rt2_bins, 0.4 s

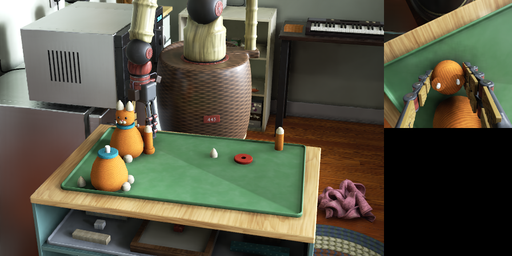R 339 -268 856, 0 1 -100, 66 75 0, 55. Camera 1997 -322 1628, -90 12 -42, 13 99 0

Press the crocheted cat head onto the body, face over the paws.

0 127 128 137 128 128 128 170
